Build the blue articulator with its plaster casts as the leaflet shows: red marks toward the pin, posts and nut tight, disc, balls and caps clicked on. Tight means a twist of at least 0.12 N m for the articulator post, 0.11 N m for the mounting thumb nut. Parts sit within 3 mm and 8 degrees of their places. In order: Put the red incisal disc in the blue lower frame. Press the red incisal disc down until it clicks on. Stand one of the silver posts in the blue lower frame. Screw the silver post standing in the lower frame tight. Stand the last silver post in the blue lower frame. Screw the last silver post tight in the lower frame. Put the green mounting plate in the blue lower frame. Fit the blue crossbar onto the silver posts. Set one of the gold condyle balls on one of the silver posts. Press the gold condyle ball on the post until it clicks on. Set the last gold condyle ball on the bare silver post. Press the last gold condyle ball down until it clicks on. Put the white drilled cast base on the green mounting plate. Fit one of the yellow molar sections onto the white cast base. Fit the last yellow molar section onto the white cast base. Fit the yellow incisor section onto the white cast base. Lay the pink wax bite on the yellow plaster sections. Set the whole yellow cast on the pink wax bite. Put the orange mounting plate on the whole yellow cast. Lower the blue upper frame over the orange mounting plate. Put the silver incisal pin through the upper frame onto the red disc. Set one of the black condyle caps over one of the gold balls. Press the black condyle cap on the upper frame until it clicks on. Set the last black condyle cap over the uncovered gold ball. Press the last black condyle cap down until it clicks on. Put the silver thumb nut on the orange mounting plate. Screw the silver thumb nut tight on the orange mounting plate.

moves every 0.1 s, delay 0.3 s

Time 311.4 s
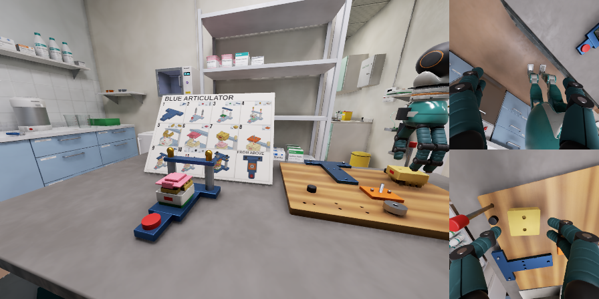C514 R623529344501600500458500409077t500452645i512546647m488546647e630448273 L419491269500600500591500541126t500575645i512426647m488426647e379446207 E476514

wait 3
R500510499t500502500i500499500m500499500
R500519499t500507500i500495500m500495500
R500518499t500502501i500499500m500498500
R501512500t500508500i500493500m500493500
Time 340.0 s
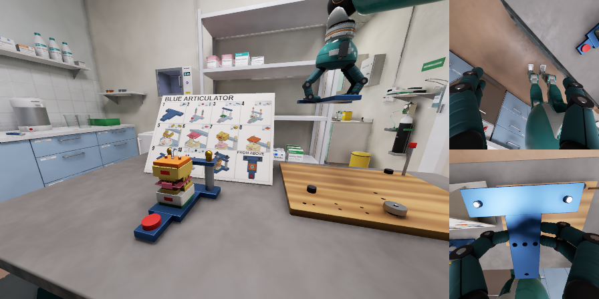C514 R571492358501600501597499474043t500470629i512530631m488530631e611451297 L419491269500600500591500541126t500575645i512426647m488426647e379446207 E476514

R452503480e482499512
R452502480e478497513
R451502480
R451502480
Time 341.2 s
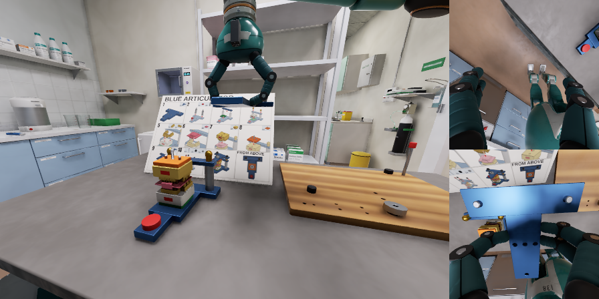C514 R505496331502600500596498473043t500470629i512530631m488530631e578453313 L419491269499600500591500541126t500575645i512426647m488426647e379446207 E476514

R479531491500500500500
R491527496e493510501
R497519498
R499511499
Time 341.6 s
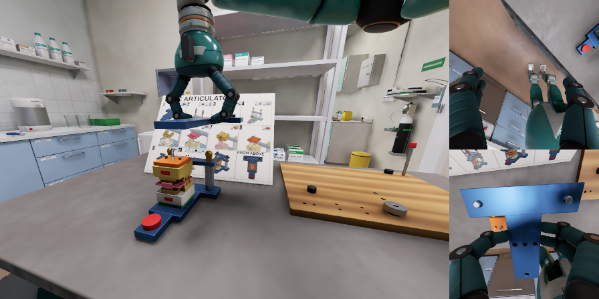C514 R488506324503600500596497473043t500470629i512530631m488530631e562456316 L419491269500600500591500541126t500575645i512426647m488426647e379446207 E476514

R500506499
hold
hold
hold
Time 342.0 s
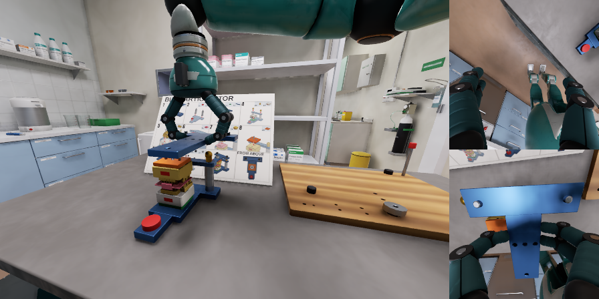C514 R487514323502600500596498473043t500470629i512530631m488530631e560460316 L419492269500600500591500541126t500575645i512426647m488426647e379446207 E476514

R500500500
hold
hold
hold
R497499501
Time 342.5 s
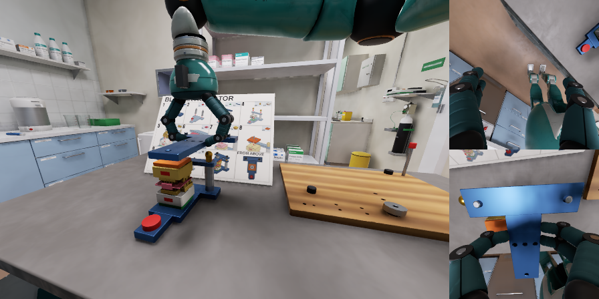C514 R487514323502600500596498473043t500470629i512530631m488530631e560461316 L419492269500600500591500541126t500575645i512426647m488426647e379446207 E476514

R491499503
R481500506
R473502509
R476502507501500500500
R486501504
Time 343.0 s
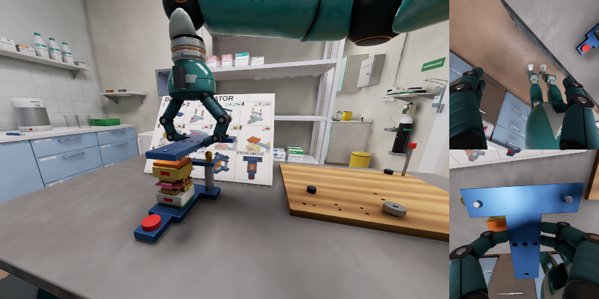C514 R485514324502600500596498473043t500470629i512530631m488530631e558461316 L419492269500600500591500541126t500575645i512426647m488426647e379446207 E476514

R494500502
R498501501
hold
hold
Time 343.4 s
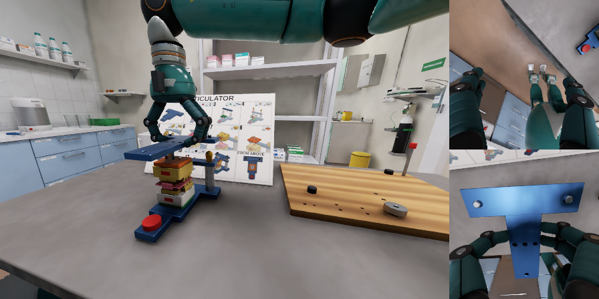C514 R476515327503600500596498473043t500470629i512530631m488530631e549462315 L419492269500600500591500541126t500575645i512426647m488426647e379446207 E476514

hold
hold
hold
R500501500
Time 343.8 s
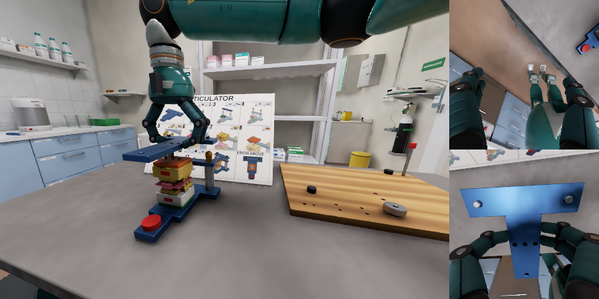C514 R475516327502600501596498473043t500470629i512530631m488530631e548462315 L419492269500600500591500541126t500575645i512426647m488426647e379446207 E476514

R500502500
R500503500
R500504500
R500505500
R500505500
R500504499
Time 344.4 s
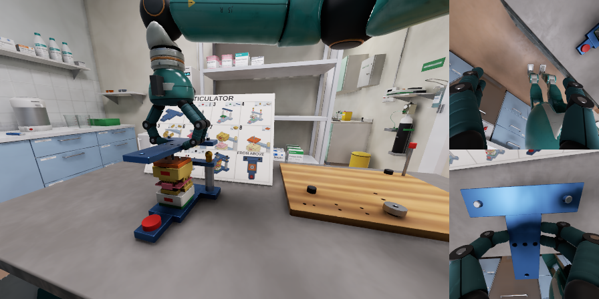C514 R475517327502600501596498473043t500470629i512530631m488530631e548463315 L419492269500600500591500541126t500575645i512426647m488426647e379446207 E476514

R500504499
R500504500
R500504500
R500504500
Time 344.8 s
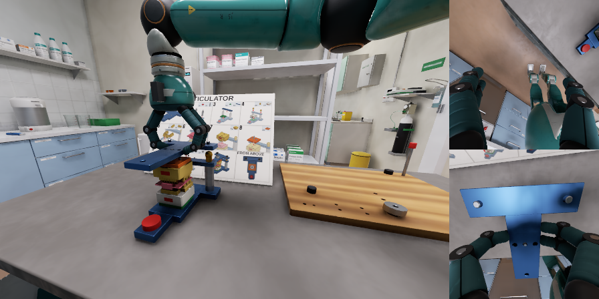C514 R475520327502600501596498473043t500470629i512530631m488530631e548464315 L419492269500600500591500541126t500575645i512426647m488426647e379446207 E476514

R500504500
R500502500
R500502500
hold
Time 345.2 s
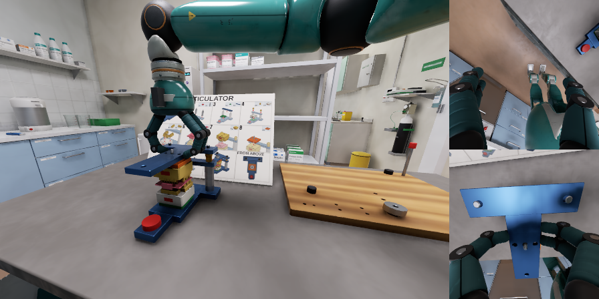C514 R475522327502600501596498473043t500470629i512530631m488530631e548465315 L419492269500600500591500541126t500575645i512426647m488426647e379446207 E476514

R500499500
hold
hold
hold
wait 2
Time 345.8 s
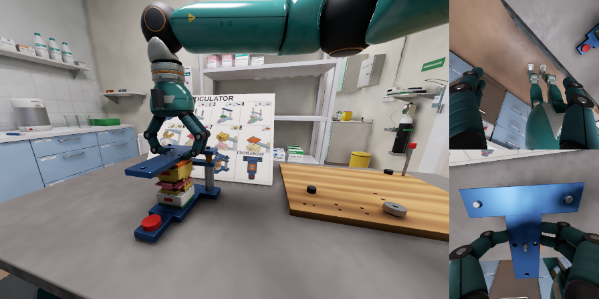C514 R475522327502600501596498473043t500470629i512530631m488530631e548465315 L419492269500600500591500541126t500575645i512426647m488426647e379446207 E476514

Rt500506498i500494498m500495499
Rt500502500i500498500m500498500
R500497500t500499500i500501500m500501500
R500496500t500498500i500502501m500502501
R500495500t500497501i500503502m500503502
R500494500t500496503i500504504m500504504
R500492500t500496504
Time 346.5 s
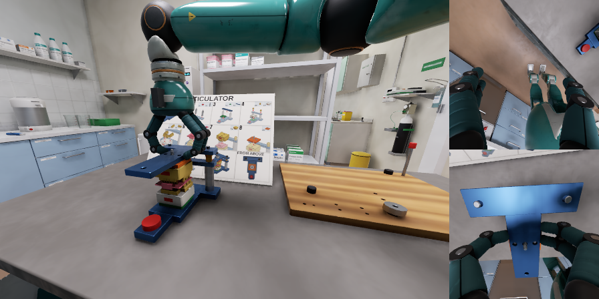C514 R475521327502600501596498473046t500469630i512532631m488532631e548465315 L419492269500600500591500541126t500575645i512426647m488426647e379446207 E476514

R500489500
R500489500
R500490500
R500494500
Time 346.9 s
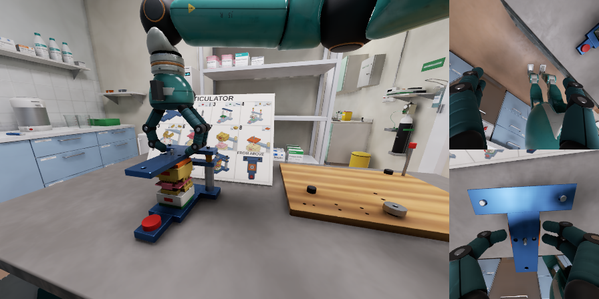C514 R475518327502600501596498473054t500464633i512536635m488536635e548464315 L419492269500600500591500541126t500575645i512426647m488426647e379446207 E476514

hold
hold
R506494501t500502497i500495495m500495495
R514489503500501500500t500512495i500488495m500488495
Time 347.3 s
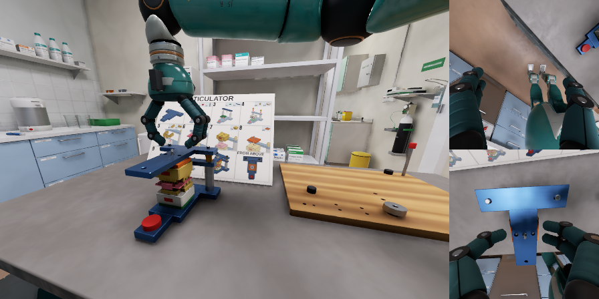C514 R475515327502600501596498473055t500464634i512536635m488536635e548462315 L419492269500600500591500541126t500575645i512426647m488426647e379446207 E476514

R529491505500505501500i500488496m500488496
R543497507500510501500t500508498i500490499m500490499
R551500509500512500500i500495500m500495500
R553500510499511500500t500506500i500495500m500495500
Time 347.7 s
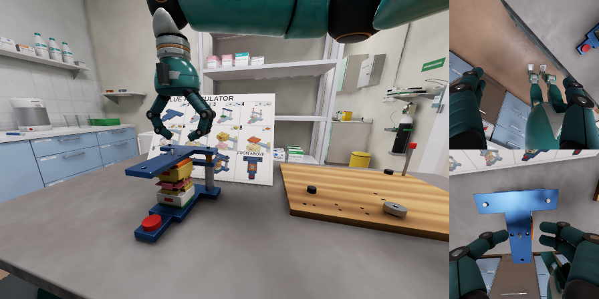C514 R480512328502600501596498471040t500471630i512528631m488528631e551460315 L419492269500600500591500541126t500575645i512426647m488426647e379446207 E476514

R553501510499511500500t500503500i500500499m500500499
R553501509499511500500t500505499i500498499m500499499
R553501509500511500500t500499500i500499500m500500501
R554501510500510500500t500501499i500497500m500497500
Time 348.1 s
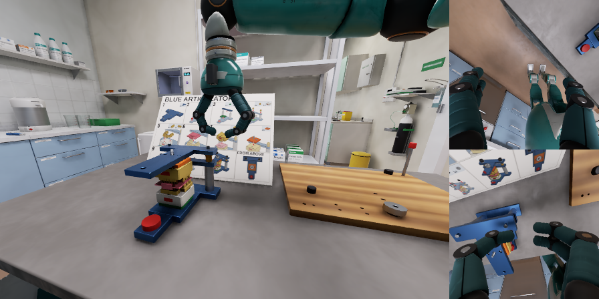C514 R502512332501600500589500455025t500478629i512520631m488520631e571460315 L419492269500600500591500541126t500575645i512426647m488426647e379446207 E476514

R554501510499510500500t500501501i500498501m500498501
R553501509499511500500t500502499i500498499m500498499
R553500510500511500500t500501501i500500501m500499500
R553500510500511500500e533489475
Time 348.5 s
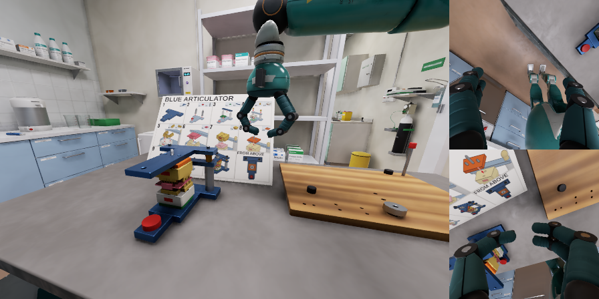C514 R526512336500600500581500441022t500480629i512519630m488519630e593459309 L419492269500600500591500541126t500575645i512426647m488426647e379446207 E476514

R553501509500511500500i500500501
R553501510500511500500
R553501510500511500500
R553500510500510500500
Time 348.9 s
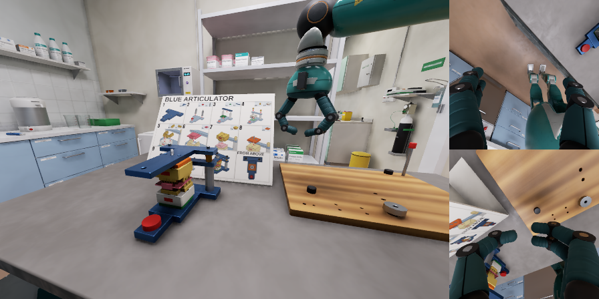C514 R550512341499600500569500428020t500481630i512518631m488518630e610456299 L419492269500600500591500541126t500575645i512426647m488426647e379446207 E476514

R554501510500510499500
R554501510500511499500
R553501510500511500500
R553500510501511500500
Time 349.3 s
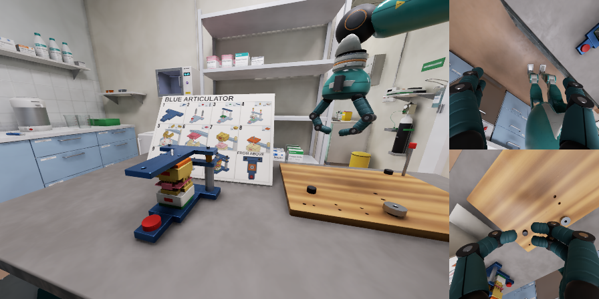C514 R574513345499600500557500418020t500481630i512518631m488518630e621453288 L419492269500600500591500541126t500575645i512426647m488426647e379446207 E476514

R553500510501511499500
R553501510500511499500
R554501510500510499500
R554501510500510499500
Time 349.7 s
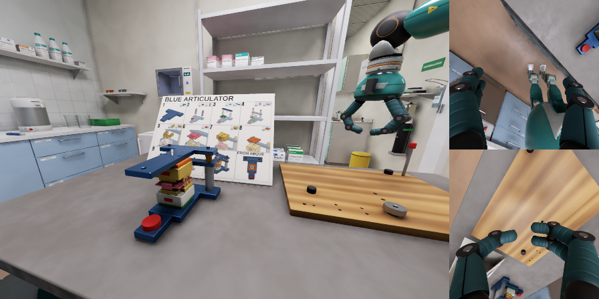C514 R598513349499600500542501409020t500481630i512518631m488518630e626450281 L419492269500600500591500541126t500575645i512426647m488426647e379446207 E476514

R554501510500511499500
R551502510501511499500
R539505508501508499500
R525509505500505499500
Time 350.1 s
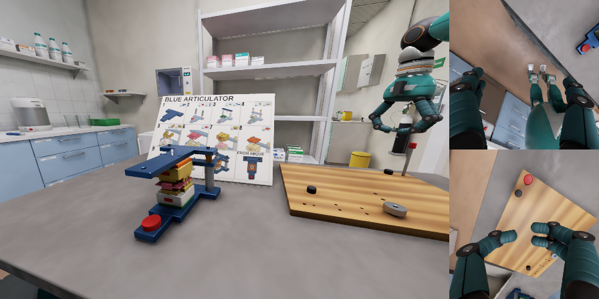C514 R622513354500600500527500404020t500481630i512518631m488518630e627450279 L419492269500600500591500541126t500575645i512426647m488426647e379446207 E476514

R512510503
R504509501
R500506500
R500503500
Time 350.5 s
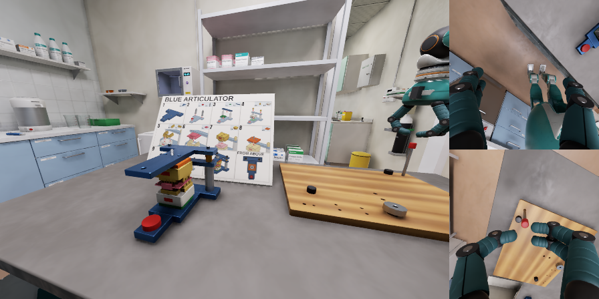C514 R637516357500600500516500401020t500481630i512518631m488518630e625454283 L419492269500600500591500541126t500575645i512426647m488426647e379446207 E476514

hold
R500501500
hold
hold
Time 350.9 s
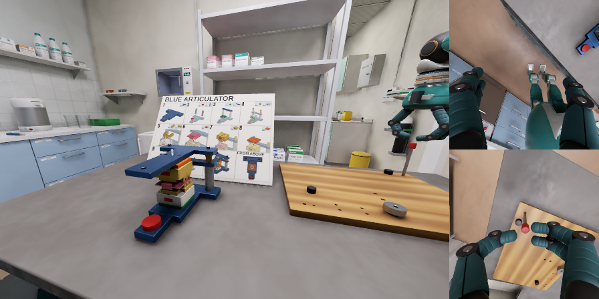C514 R638518357501600500516500401020t500481630i512518631m488518630e625455283 L419492269500600500591500541126t500575645i512426647m488426647e379446207 E476514

hold
R499506500t500501499i500499499m500499500
R498512499t500504498i500496498m500497499
R499512499t500501499i500498499m500499500
R500509500t500503499i500497499m500497499
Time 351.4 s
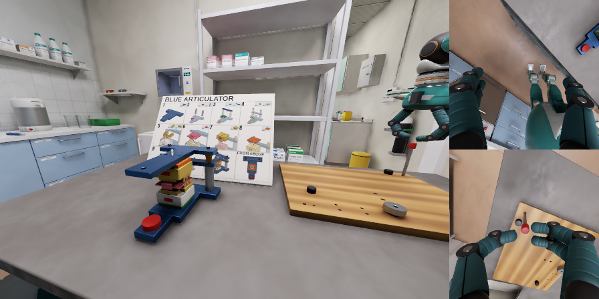C514 R638519357501600500516500401020t500481630i512518631m488518630e625455283 L419492269500600500591500541126t500575645i512426647m488426647e379446207 E476514

R500505500t500499501i500501501m500501501
R500503500t500501500i500499500m500499500
Rt500499501i500501501m500500501
hold
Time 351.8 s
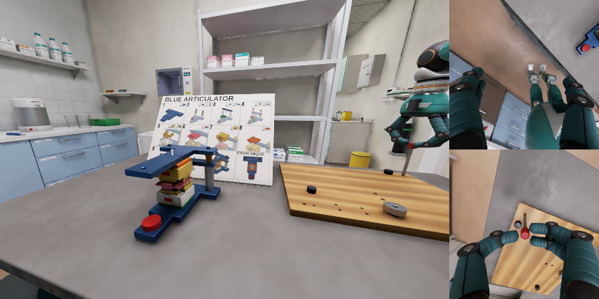C514 R637524356501600500516500401015t500484628i512515630m488516630e626456283 L419492269500600500591500541126t500575645i512426647m488426647e379446207 E476514

hold
Rt500505500i500495500m500495500
hold
Rt500505500i500495500m500495500
Rt500503500i500495500m500495500
Rt500498500i500495500m500495500
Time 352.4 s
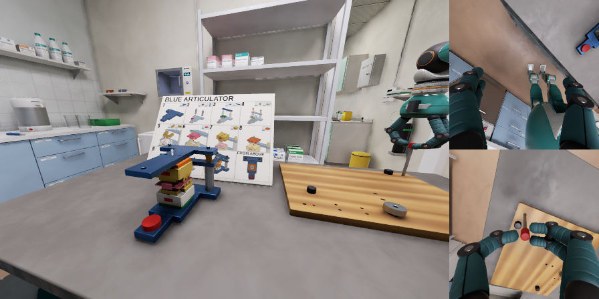C514 R637524356501600500516500401014t500484629i512515631m488515631e626456283 L419492269500600500591500541126t500575645i512426647m488426647e379446207 E476514

Rt500500499i500499499m500499499
Rt500503497i500499498m500498498
Rt500507496i500498497m500498497
Ri500497498m500497498
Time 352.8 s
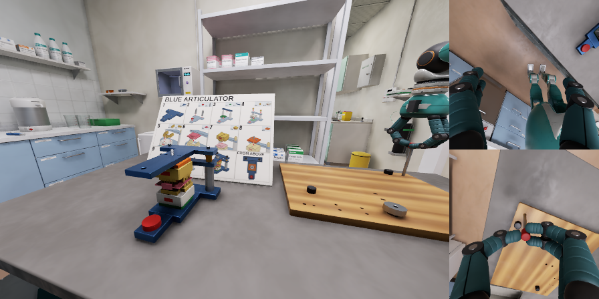C514 R637524356501600500516500401005t500487630i512509631m488509631e626456283 L419492269500600500591500541126t500575645i512426647m488426647e379446207 E476514

Ri500496499m500496498
Rt500505498m500495498
hold
Ri500496498
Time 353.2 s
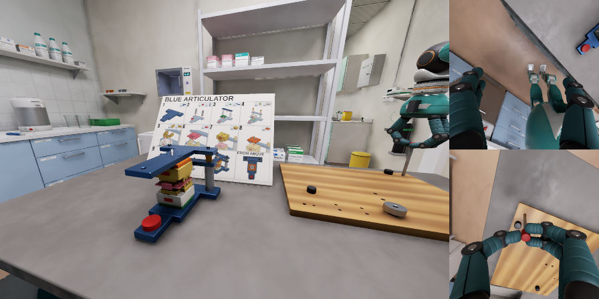C514 R637524356501600500516500401003t500489628i512509630m488509630e626456283 L419492269500600500591500541126t500575645i512426647m488426647e379446207 E476514

R500498500i500495498
R500495500
R499488500
R498480499
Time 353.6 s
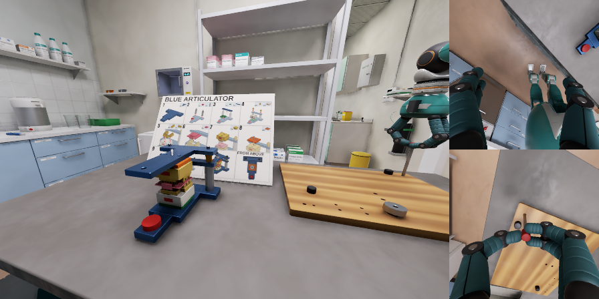C514 R637524356501600500516500401003t500489629i512509630m488509630e626456283 L419492269500600500591500541126t500575645i512426647m488426647e379446207 E476514

R488477496
R471479491500501500500
R458482487t500506498m500494497
R453488485500502501500
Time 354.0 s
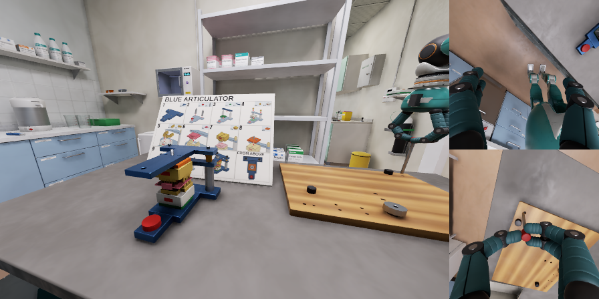C514 R637519356501600500516500401002t500489629i512508630m488509631e626455282 L419492269500600500591500541126t500575645i512426647m488426647e379446207 E476514

R451492485
R451493485499501501500
R451493485499502500500
R451493485
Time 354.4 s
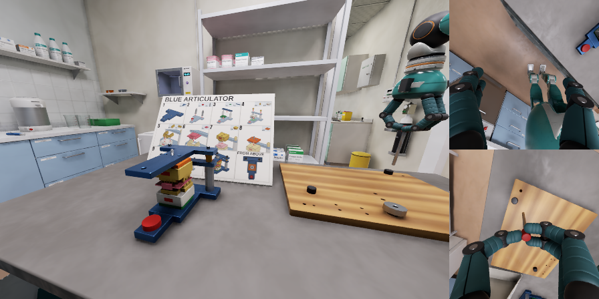C514 R620511351501600501514501401002t500490629i512508630m488509631e628449277 L419492269500600500591500541126t500575645i512426647m488426647e379446207 E476514

R451493485499501501500
R451492485499501501500
R451493486500502501500
R451493485e491500513
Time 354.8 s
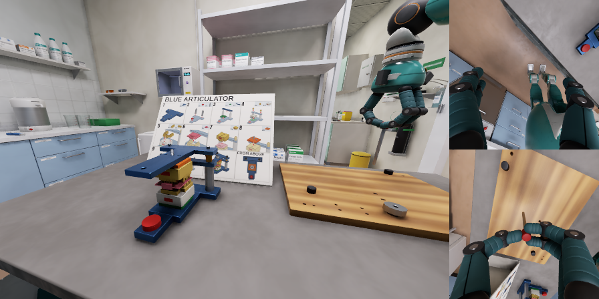C514 R599508345501600501512500401002t500490629i512508630m488509631e628448276 L419492269500600500591500541126t500575645i512426647m488426647e379446207 E476514

R452493485499501501500
R451492485499501501500
R451494485499502500500
R452493486
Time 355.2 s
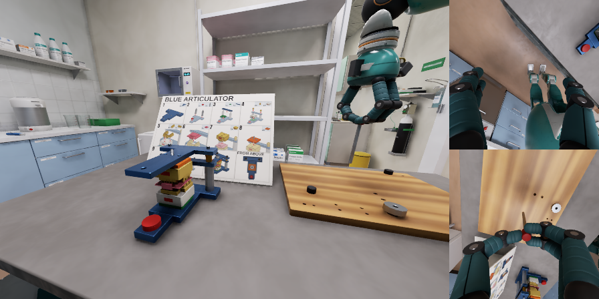C514 R577505338501600501510501400002t500490629i512508630m488509631e625449281 L419492269499600500591500541126t500575645i512426647m488426647e379446207 E476514

R452492486499501500500
R452492485499502501500
R451493485
R451493485499501500500
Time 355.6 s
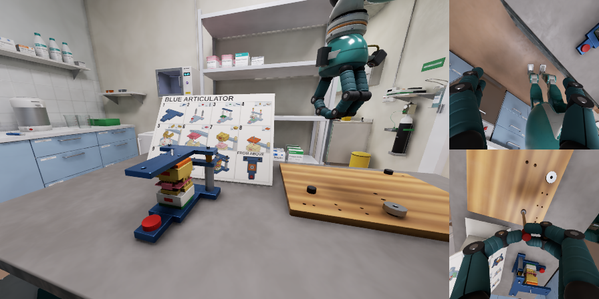C514 R555501332501600501508500400002t500490629i512508630m488509631e617450291 L419492269499600500591500541126t500575645i512426647m488426647e379446207 E476514

R452493486499502500500e460498524
R452493486499502500500
R452492485
R451492485499501500500
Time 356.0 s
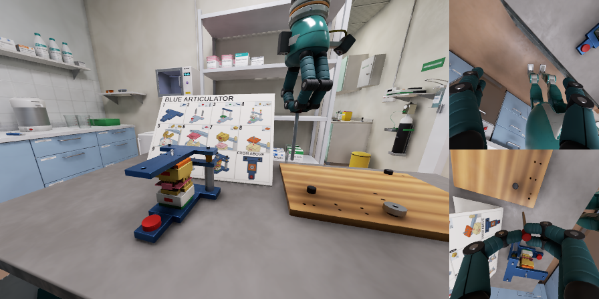C514 R533498325500600499505499400002t500490629i512508630m488509631e603452303 L419492269499600500591501541126t500575645i512426647m488426647e379446207 E476514

R451493486
R451493486499502501500
R452493486
R452493485500501500500
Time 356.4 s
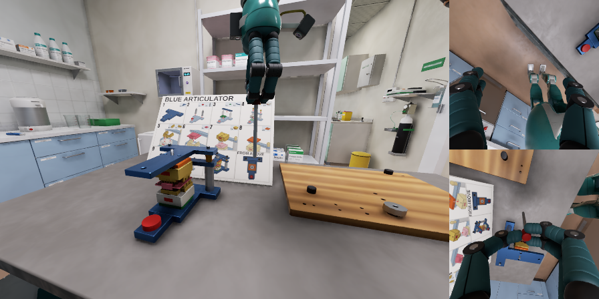C514 R511495318501600498503498400002t500490629i512508630m488509631e584451311 L419492269499600500591501541126t500575645i512426647m488426647e379446207 E476514

R451493485500501500500
R451492486499502501500
R457496488
R468503490500501500500
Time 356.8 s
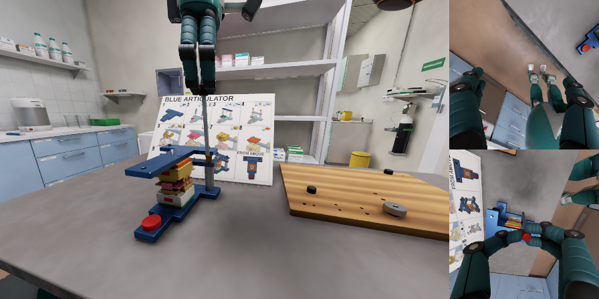C514 R490492312501600497501497400002t500490629i512508630m488509631e562449314 L419492269499600500591501541126t500575645i512426647m488426647e379446207 E476514

R481507494
R492508498
R499507500
R501505500t500504498m500493496
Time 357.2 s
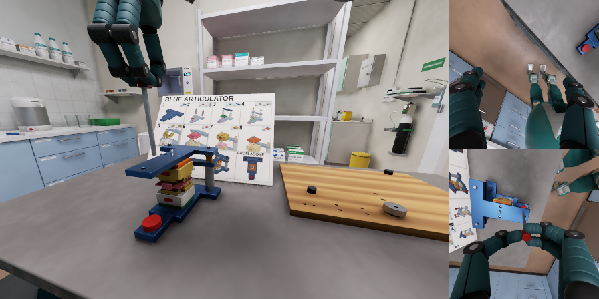C514 R471490306501600496498496400002t500490629i512508630m488509631e544448312 L419492269499600500591500541126t500575645i512426647m488426647e379446207 E476514

hold
hold
hold
hold
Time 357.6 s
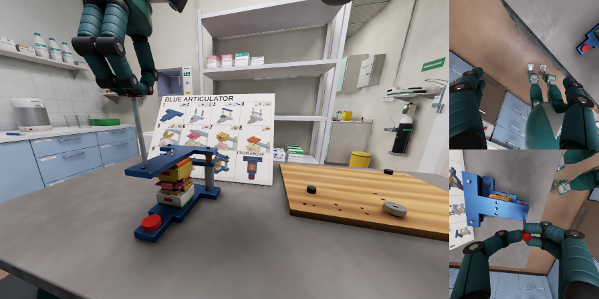C514 R469493305501600496498496400002t500490629i512508630m488509631e542449312 L419492269500600500591500541126t500575645i512426647m488426647e379446207 E476514

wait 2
R500501500500500501500
R500501501500500503500
R500502502499500503500
R500503501
R499503500
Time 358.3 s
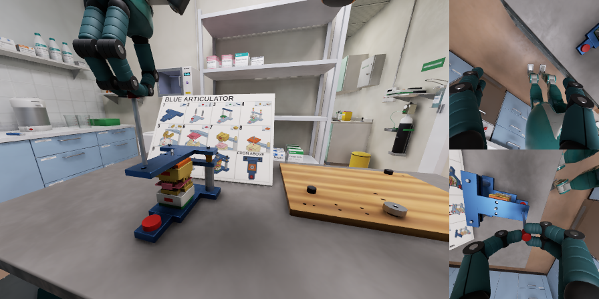C514 R469494305499600496498496400002t500490629i512508630m488509631e543450312 L419492269500600500591500541126t500575645i512426647m488426647e379446207 E476514

R499504500
R500505500
R501506500
R501505500
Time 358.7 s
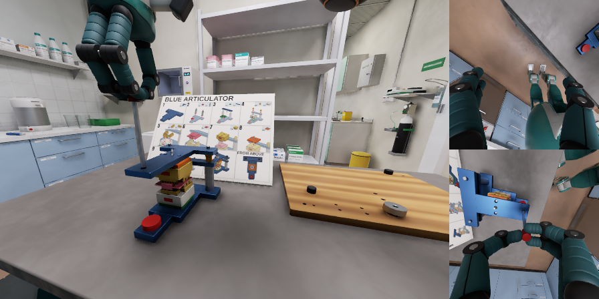C514 R469495306497600495499495400002t500490629i512508630m488509631e544451312 L419492269500600500591500541126t500575645i512426647m488426647e379446207 E476514

R500502500
hold
hold
hold
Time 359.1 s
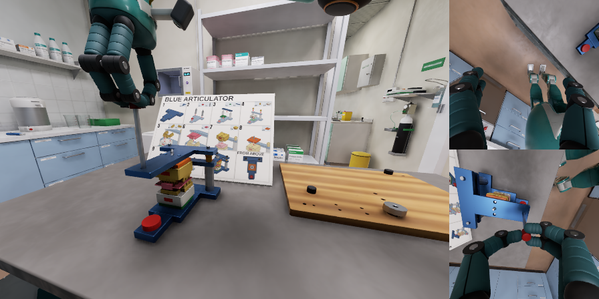C514 R469497306497600495499495400002t500490629i512508630m488509631e544452313 L419492269500600500591500541126t500575645i512426647m488426647e379446207 E476514

R500506500
R500514500
R500521499
R500525499
R501528500
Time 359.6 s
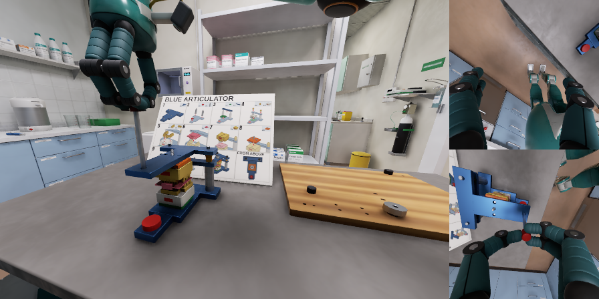C514 R469499306497600495499495400002t500490629i512508630m488509631e544453313 L419492269500600500591500541126t500575645i512426647m488426647e379446207 E476514

R500527500
R500523500
R500518500
R500512499
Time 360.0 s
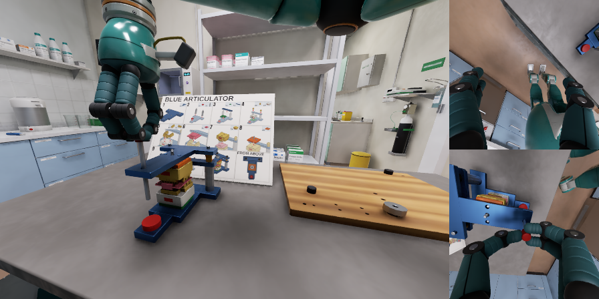C514 R469510306497600495498495400002t500490629i512508630m488509631e545458314 L419492269500600500591500541126t500575645i512426647m488426647e379446207 E476514

R500508499
R500505500
R500503500
hold
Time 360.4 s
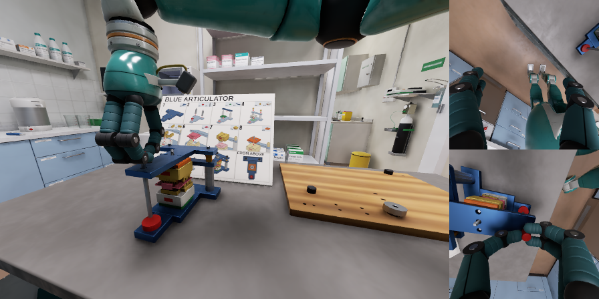C514 R469517305497600496499496400002t500490629i512508630m488509631e545463315 L419492269500600500591500541126t500575645i512426647m488426647e379446207 E476514

hold
Rt500503498i500497498m500495496
R500501500500501500500t500501500i500499500m500498499
R500500500t500499500i500501500m500501500
Rt500498500i500503500m500502500
R500498501t500497500i500504500m500504500
